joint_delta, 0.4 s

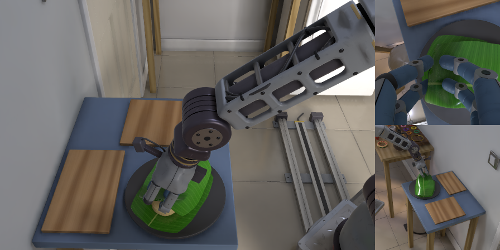R joints 43 5 125 -8 30 107, 661 -340 90, 22 -29 -93, -81 -58 -1, 7, tips 18 -12 146, 18 10 146, -18 14 146, -18 -11 146. Torso joints 233. Base. Camera 888 32 697, -46 -56 -69, -77 63 0

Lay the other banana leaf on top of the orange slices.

R500496496502508498518t500492501i500510501m500506500r500492500 B500500500
